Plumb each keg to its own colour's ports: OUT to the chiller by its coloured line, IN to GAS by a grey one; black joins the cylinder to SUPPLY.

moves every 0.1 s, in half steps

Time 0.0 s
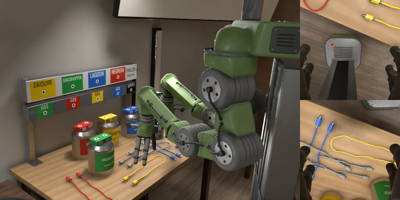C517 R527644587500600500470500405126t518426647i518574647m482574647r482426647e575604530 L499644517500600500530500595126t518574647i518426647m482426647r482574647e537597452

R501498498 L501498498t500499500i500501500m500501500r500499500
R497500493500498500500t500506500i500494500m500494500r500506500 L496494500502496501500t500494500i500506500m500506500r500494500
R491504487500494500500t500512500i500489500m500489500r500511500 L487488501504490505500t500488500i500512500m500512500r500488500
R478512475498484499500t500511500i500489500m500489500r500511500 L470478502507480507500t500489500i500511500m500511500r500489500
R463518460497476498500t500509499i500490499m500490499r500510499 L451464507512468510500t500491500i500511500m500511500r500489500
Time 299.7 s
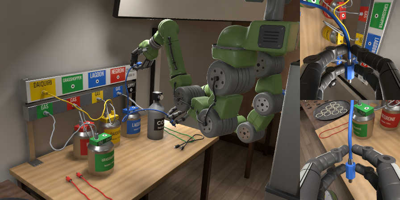C517 R532627584420548465466510593002t518492648i518510648m482514646r482487646e622627546 L484558578444568548439427531003t518507648i518489648m482486646r482513646e540578509

R486450496507486535500 L464464482534448491500
R488450497505488536500 L462472481534448491500
R491450499507488538500 L462480481532448490500
R494450501507490538500 L462486481532448490500
R496448502507492538500 L462492481534448491500
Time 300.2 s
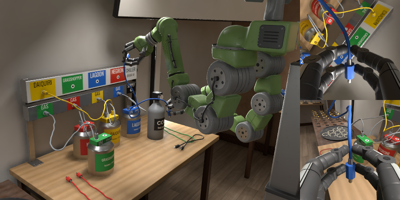C517 R529613584412522458455491589002t518492648i518510648m482514646r482487646e621628548 L473552573430560537430433476003t518507648i518489648m482486646r482513646e538578513

R499448506505494536500 L465496480534450491500
R504448509505496536500 L465500480534450491500
R505450510507498538500 L465502480534450491500
R507454511507500535500 L467506481530454493500
R509462513505502529500 L473506483527460495500
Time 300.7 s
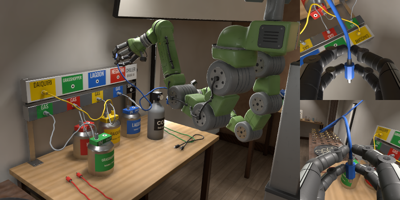C517 R530599587410496457460472587002t518492648i518510648m482514646r482487646e620628550 L463553569421557521447452430003t518507648i518489648m482486646r482513646e535579516

R506474509503502521500 L482504487518470497500
R504482505500502514500 L490502489512482500500
hold
L500500496502498501500
hold
hold
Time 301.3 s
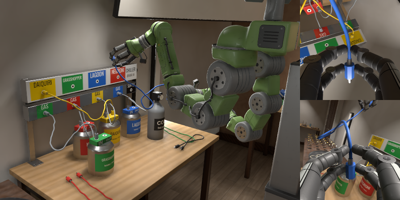C517 R530596589410488458463468587002t518492648i518510648m482514646r482487646e621628550 L461553567419556516455458421003t518507648i518489648m482486646r482513646e534580517

hold
B503496501
B508490504
B515483507
B522476509
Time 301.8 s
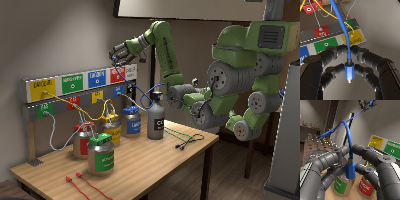C517 R530596590410488457463467587002t518492648i518510648m482514646r482487646e620628555 L461553568419556516456459420003t518507648i518489648m482486646r482513646e534580521

B528469511
B532464513
L501500506 B536459515
B540455517
B543452518
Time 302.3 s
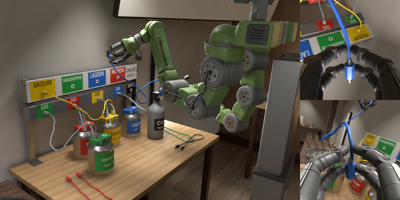C517 R522596615413488452458468585002t518492648i518510648m482514646r482487646e614628582 L454553590418556511460458418003t518507648i518489648m482486646r482513646e530580544

B546449519
B546448519
B547448519
B546449519
B545450519
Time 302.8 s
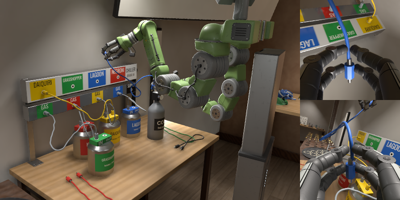C517 R512596643416488447453468582002t518492648i518510648m482514646r482487646e605628619 L446553613418556506465458416003t518507648i518489648m482486646r482513646e524580575

B542453518
B539457516
B535461514
B530466512
B525472511
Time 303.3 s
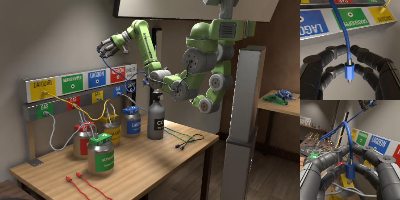C517 R499596670420488441447468579002t518492648i518510648m482514646r482487646e595628649 L435554636417556500471458414003t518507648i518489648m482486646r482513646e517580600

B519479508
R503496492 B513486505
B506492503
hold
hold
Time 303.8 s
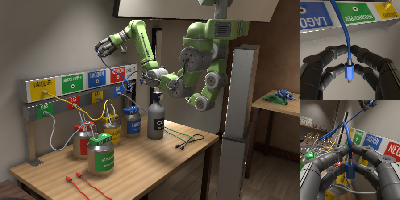C517 R495596677421488440446468578002t518492648i518510648m482514646r482487646e592628657 L432554642417556499473458413003t518507648i518489648m482486646r482513646e515580607

hold
hold
hold
L499500502
hold
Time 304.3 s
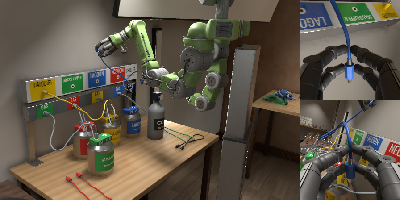C517 R496596677421488440446468578002t518492648i518510648m482514646r482487646e592628658 L432553641417556499473458413003t518507648i518489648m482486646r482513646e514580607

hold
hold
R499494506503500499500 L506494494497500501500
R492492521504500500500 L509488496494500501500
R485492547508502498500 L514486500488500500500
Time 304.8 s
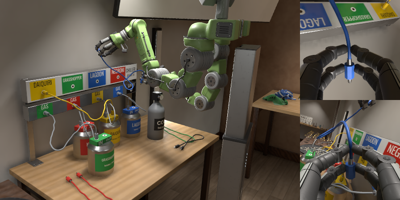C517 R495595679421489440446466577002t518492648i518510648m482514646r482487646e590628660 L434552641417556498473456414003t518507648i518489648m482486646r482513646e515579608

R481502568509502494500 L522492499481500500500
R484530575501502487500 L525512497476500497500
R491564567491502480500 L525534494474500493500
R499590551483502475500 L521546492476500490500
R503602537478500475500 L518552490478500491500
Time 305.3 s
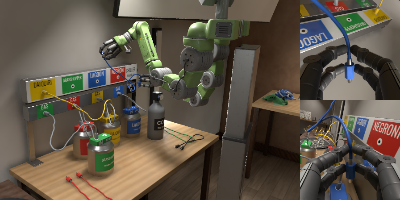C517 R491605696420497440443474578002t518492648i518510648m482514646r482487646e584625671 L439556641419558488471442424003t518507648i518489648m482486646r482513646e519580609

R498608518474500474500 L515554491479500492500
R490602501475502475500 L514554490480500490500
R468572475486502484500 L514548490482500491500
R450536459496500495500 L513540491484500492500
R456514461 L510528492489500495500
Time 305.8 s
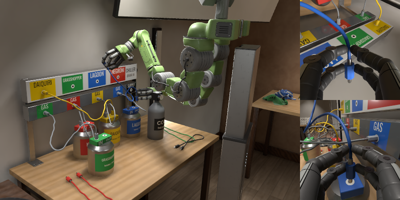C517 R485630695420501440440499580002t518492648i518510648m482514646r482487646e582626671 L443571639424561476465431437003t518507648i518489648m482486646r482513646e523585607

R472504473 L507516493493500496500
R488500485 L505506496
R498498492500502500500
hold
hold
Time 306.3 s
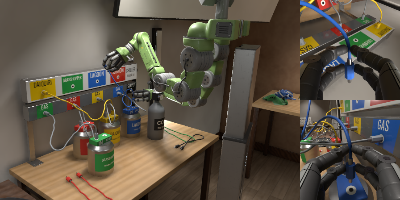C517 R481631692419501441441500581002t518492648i518510648m482514646r482487646e582626670 L444574638425562474463430439003t518507648i518489648m482486646r482513646e524586606

hold
hold
L499498494
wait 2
R501498498 L502500497
hold
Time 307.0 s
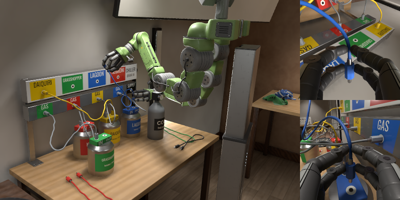C517 R481631692419501441441499581002t518492648i518511648m482514646r482487646e582626670 L443574638425562474463430439003t518507648i518489648m482486646r482513646e523586606

hold
R504506498501500506500t500523487i500467481m500471485r500528485 L500498496
R504516498501500510500t500534477i500454465m500457471r500542471
R504520498499500509500t500540470i500448453m500450460r500549460
R501518498r500549460
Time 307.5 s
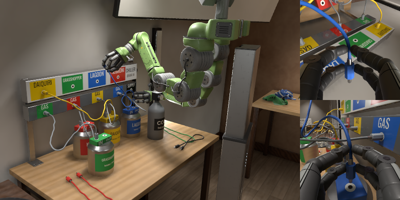C517 R481633692419498441441497581002t518493647i518510648m482514646r482487646e582626670 L443574638425562474463430439003t518507648i518489648m482486646r482513646e523586606

R501514498t500539469m500450459
R502512497
R502512497t500539470
R501512498
R501510498
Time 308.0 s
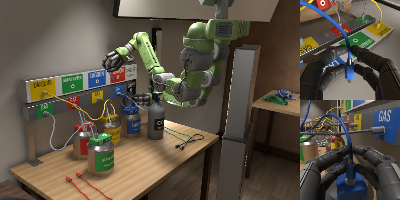C517 R482637692420497441441496581001t518493647i518511648m482514646r482488646e581626671 L443574638425562474463430439003t518507648i518489648m482486646r482513646e523586606

R501510498
hold
R501508498
hold
hold
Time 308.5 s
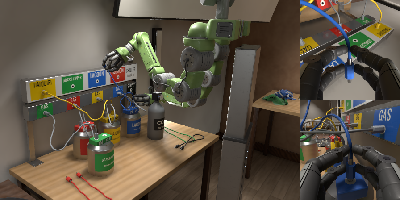C517 R481638692420496441441496581001t518493647i518511648m482514646r482488646e581626671 L443574638425562474463430439003t518507648i518489648m482486646r482513646e523586606

hold
R501510498
R501518498
R501526498
R503526499
R504530498
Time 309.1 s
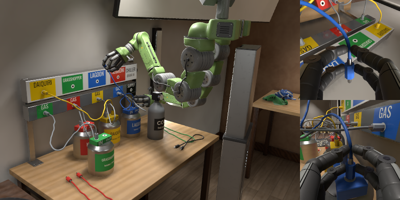C517 R481639692420496441441496581001t518493647i518511648m482514646r482487646e580626672 L444573637425561474464430438003t518507648i518489648m482486646r482513646e523586606

R502532497
R501530498
R501530498
R501532498
R501536498 Li500527486
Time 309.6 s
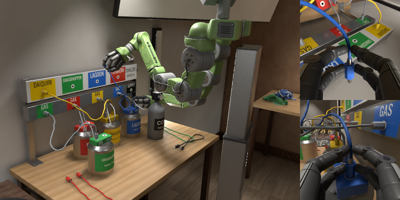C517 R482641692420495441441495581001t518493647i518511648m482514646r482487646e580626672 L444573637425561474464430438003t518507648i518489647m482486646r482513646e523586606

hold
hold
hold
R497498501t500537472i500449456m500452463r500547463
R499494497t500534476i500452462m500456468r500544468
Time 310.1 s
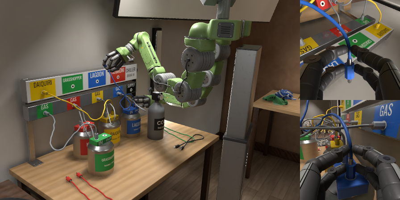C517 R481640692420497441441496581001t518493647i518511648m482514646r482487646e580626672 L444574637425562474463430439003t518507648i518489647m482486646r482513646e523586606

R501496498t500525484i500463474m500464479r500534479
Rt500504495i500487492m500487494r500512494
R502496497t500489499i500507498m500505500r500495500
Rt500487500i500511499m500507500r500493500
Rt500487501i500513501m500507501r500493501
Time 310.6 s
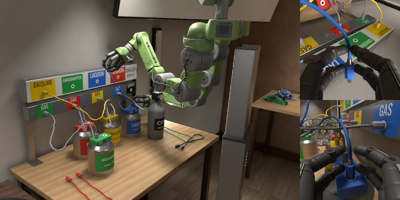C517 R481640692419497441441496581019t518481646i518517646m482518646r482482646e581626671 L443573638425562474463430439003t518507648i518489647m482486646r482513646e523586606

Rt500495501i500507501
Rm500501500r500499500
Rt500501500i500499500
hold
hold
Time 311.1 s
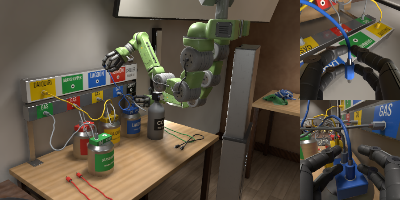C517 R481640692419497441441496581025t518479647i518520646m482520646r482480646e581626671 L443573638425562474463430439003t518507648i518489647m482486646r482513646e523586606

hold
R503498499t500499500i500501500m500501500r500499500
R508496505t500496500i500505500m500505500r500495500 L504500500502498501500
R520492513 L507504504503496499500
R539482529 L510510514505492496500
R552468545 L513516520503490495500
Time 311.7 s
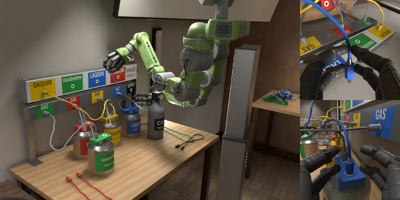C517 R487637697419497441441496581033t518475647i518525646m482525646r482475646e582626672 L445575640428563473465432435003t518507648i518489647m482486646r482513646e523585607

R554446553 L516526527499490490500
R554428553 L514538530492490486500
R557418548503500502500 L513542532487490483500
R564420540508504503500 L510544532485492483500
R579430528517510506500 L509534531485492483500
